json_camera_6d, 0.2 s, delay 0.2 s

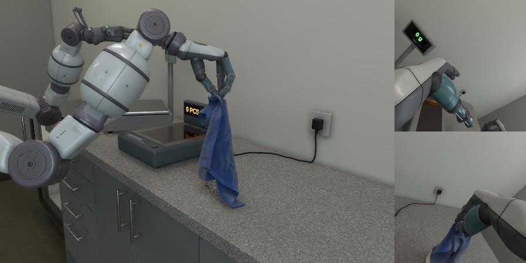R 63 -114 957, 32 90 30, 94 -35 2, 0, tips 23 47 154, 30 64 156, 6 61 152. L -275 -381 1328, 70 30 -65, -71 18 -68, 119, tips 21 13 152, 30 -130 154, 6 -130 154. Camera 446, 2 -96 -27
{"right": {"position": [0.063, -0.114, 0.957], "rotation": [-0.123, -0.274, 0.954, 0.938, -0.347, 0.022], "gripper": 0.000, "thumb": [0.023, 0.047, 0.154], "index": [0.030, 0.064, 0.156], "middle": [0.006, 0.061, 0.152]}, "left": {"position": [-0.275, -0.381, 1.328], "rotation": [0.088, -0.935, -0.343, -0.708, 0.183, -0.682], "gripper": 0.119, "thumb": [0.021, 0.013, 0.152], "index": [0.030, -0.130, 0.154], "middle": [0.006, -0.130, 0.154]}}

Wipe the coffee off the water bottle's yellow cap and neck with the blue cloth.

{"right": {"position": [0.064, -0.110, 0.968], "rotation": [-0.123, -0.274, 0.954, 0.938, -0.347, 0.022], "gripper": 0.000, "thumb": [0.026, 0.081, 0.138], "index": [0.028, 0.039, 0.143], "middle": [0.006, 0.057, 0.149]}, "left": {"position": [-0.275, -0.381, 1.328], "rotation": [0.088, -0.935, -0.342, -0.708, 0.183, -0.682], "gripper": 0.119, "thumb": [0.021, 0.013, 0.152], "index": [0.030, -0.130, 0.154], "middle": [0.006, -0.130, 0.154]}}
